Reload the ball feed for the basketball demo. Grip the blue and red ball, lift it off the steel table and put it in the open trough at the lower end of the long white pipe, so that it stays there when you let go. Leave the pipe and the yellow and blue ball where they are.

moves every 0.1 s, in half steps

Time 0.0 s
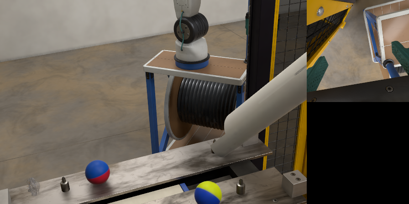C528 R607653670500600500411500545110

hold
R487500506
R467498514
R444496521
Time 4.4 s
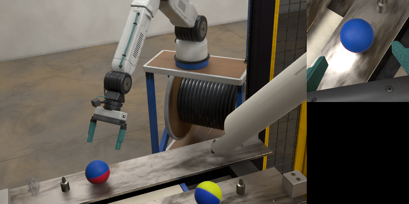C528 R442705552473581448411500546110

R495508491
hold
hold
R500502498
R497520488
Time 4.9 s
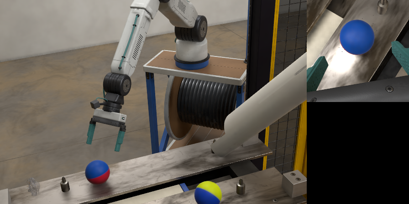C528 R441706551473581448411500546110

R491540475
R484556466
R481562460
R481562462
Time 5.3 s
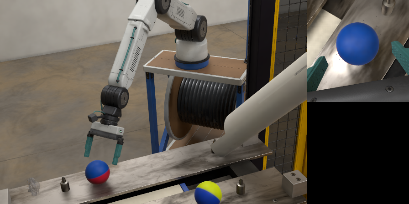C528 R438717544473581448411500546110

R484550468
R489536477
R492524485
R495510493
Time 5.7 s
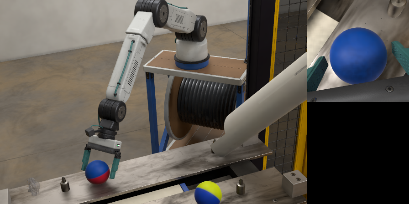C528 R435726538473581448411500546110

hold
hold
hold
R500500500500500500461
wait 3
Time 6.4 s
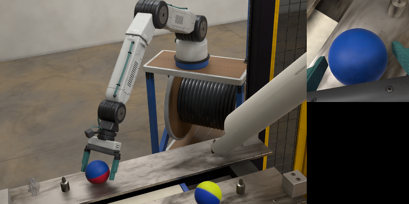C528 R435727538473581448411500546110

hold
hold
hold
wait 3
R504476502500500500497
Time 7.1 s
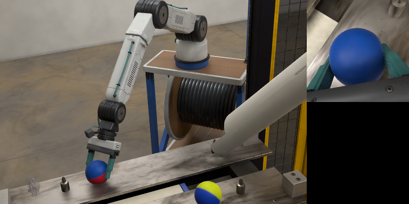C528 R435727538473581448411500546073

R508452503500502498500
R521432510499504492500
R537428520500504486500
R556426528498506480497
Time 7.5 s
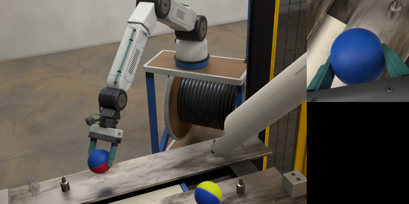C528 R440713541476582448413505548072

R571438536497508476500
R583448540499510472497
R590460544498510470500
R594472545498510468497
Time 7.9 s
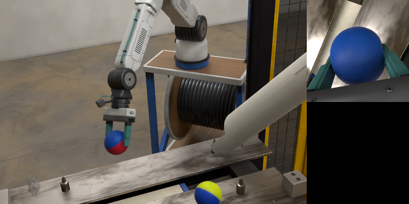C528 R457701549489585448419523554071

R596478545498512466500
R596484543498512466497
R596488543498510466500
R594494541498510466500
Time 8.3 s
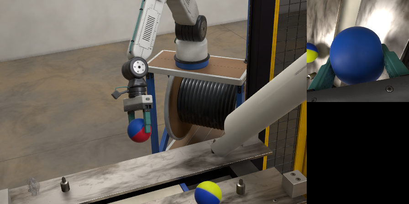C528 R478697559506584446433543561070

R593496539496512466497
R595498539496512464500
R595500539498510464500
R597502539498510466500
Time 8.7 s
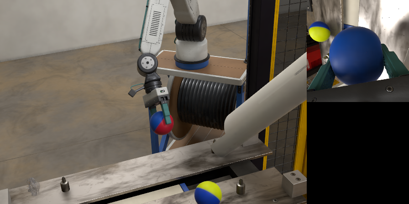C528 R499697568522579443452560565069

R599504538498512468500
R601504536498510468500
R601506534496510470500
R601506532497510472500
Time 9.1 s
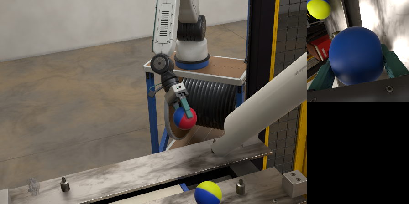C528 R522698577535571439474570567069

R600508530497508474497
R589510523498506480500
R575508517498504486500
R556506511499502490500
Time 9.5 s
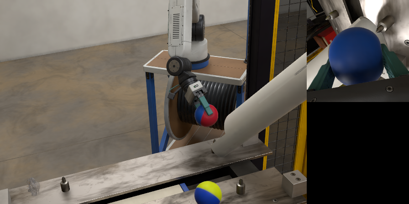C528 R541699582542564436489574567069

R539504505
R521504504
hold
hold
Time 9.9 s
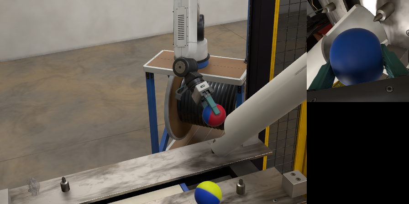C528 R547700583543563436490574566068

hold
R508512487
R519524472
R524534465502498500500
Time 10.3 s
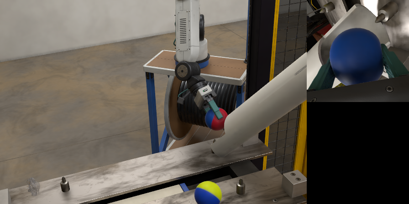C528 R549703580543563436490574567068

R524538461
R527546456
R527548458
R517542470
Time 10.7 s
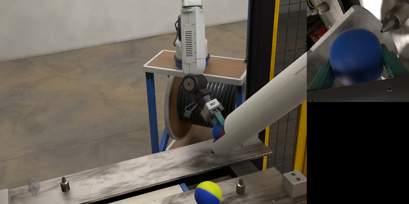C528 R555714570544564437490573567068

R508530483
R501520492
R500512498
R500506500
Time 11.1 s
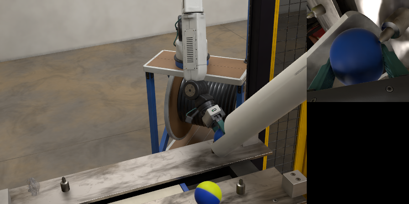C528 R556718569544564437490574567068

R500502500
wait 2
R500500500500500500540
R500500500500500500540
R500498500500500500540
R500498500500500500540
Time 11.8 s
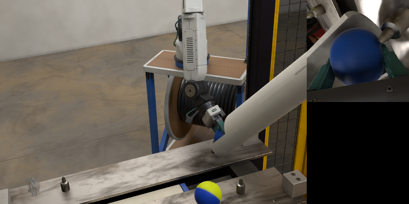C528 R556718568544564437490574567080

R500500500500500500540
R500500500500500500515
hold
hold
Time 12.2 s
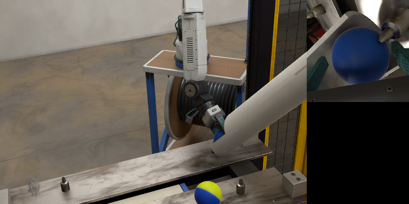C528 R556718568544564437490574567108

hold
hold
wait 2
R490486515
R478468533
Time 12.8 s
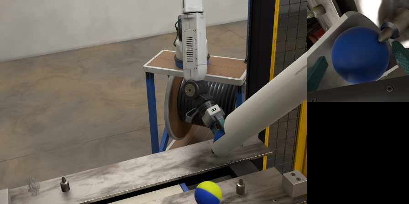C528 R555717570544564437490574567110

R468452548
R463442557
R458434566
R458436566
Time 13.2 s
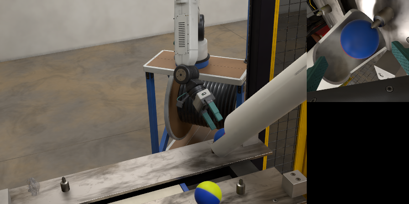C528 R546705582544564436490574567110

R464448555
R474462537
R486480520
hold
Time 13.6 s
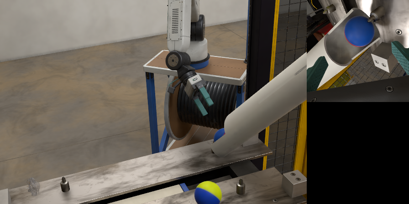C528 R540696591544564436490574567110

hold
hold
hold
hold
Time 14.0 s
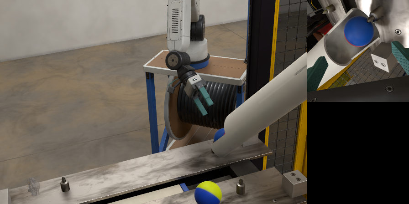C528 R540696591544564437490574567110

hold
hold
hold
hold
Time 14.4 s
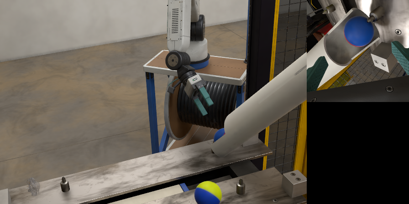C528 R540696591544564437490574567110

done
